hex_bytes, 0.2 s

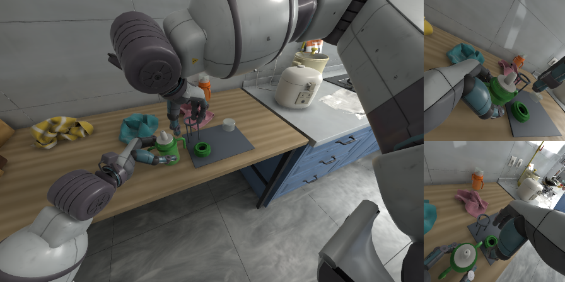R -80 273 369, -13 99 7, 56 1 83, 68, tips 21 14 153, 30 103 155, 6 103 154. L -164 379 348, 74 48 47, 53 0 -85, 59, tips 22 -14 153, 30 -93 154, 6 -94 154. Base. Camera 429, 0 69 72, 100 0 0

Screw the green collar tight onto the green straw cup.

7199099C17E76F890D44A7FF7B68018008568018008558008008008008008008009FB800800800800800800800800800800800800
